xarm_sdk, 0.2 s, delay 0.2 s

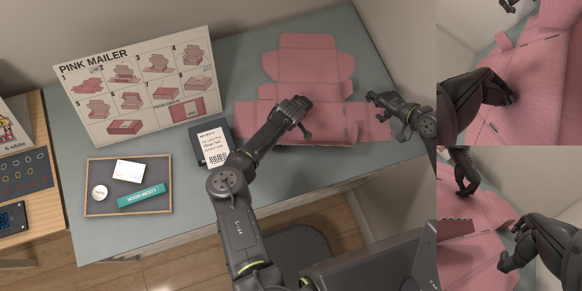R 466 -327 863, 23 13 -96, 94 23 26, 27, tips 13 12 91, 13 67 91, 5 37 62, -8 34 56, -18 33 50. L 532 -124 809, 2 -1 -100, -50 87 -2, 0, tips 11 -55 94, 16 -30 99, 4 -33 99, -10 -38 99, -23 -44 92. Base. Camera 202 270 1888, 28 -10 -95, -32 -95 0
right.set_servo_cartesian([466.4, -326.8, 862.8, 165.0, -3.9, 104.6])
right.set_gripper_position(288)
right.move_thumb(12.8, 11.9, 90.9)
right.move_index(13.0, 67.1, 91.3)
right.move_middle(5.2, 36.5, 62.4)
right.move_ring(-8.2, 34.1, 55.6)
right.move_little(-17.9, 33.0, 50.2)
left.set_servo_cartesian([532.0, -123.8, 808.6, -179.0, 0.7, -150.0])
left.set_gripper_position(0)
left.move_thumb(10.6, -55.3, 93.7)
left.move_index(16.5, -30.1, 98.5)
left.move_middle(4.3, -32.7, 99.0)
left.move_ring(-9.6, -37.5, 99.4)
left.move_little(-22.6, -43.7, 91.6)
base.move(0.0, 0.0, 0.0)

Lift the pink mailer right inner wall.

right.set_servo_cartesian([382.0, -346.7, 821.1, 172.4, 0.7, 103.2])
right.move_thumb(12.9, 12.0, 90.9)
right.move_index(12.7, 67.2, 91.3)
right.move_middle(5.2, 36.5, 62.5)
right.move_ring(-8.2, 34.1, 55.7)
right.move_little(-18.0, 32.5, 50.0)
left.set_servo_cartesian([528.2, -120.9, 793.4, -179.4, 0.3, -150.0])
left.move_thumb(11.6, -41.0, 100.6)
left.move_index(18.4, -39.0, 104.7)
left.move_middle(2.3, -39.5, 104.1)
left.move_ring(-10.3, -42.3, 102.3)
left.move_little(-23.1, -44.4, 91.7)
base.move(-0.1, 0.1, 0.0)
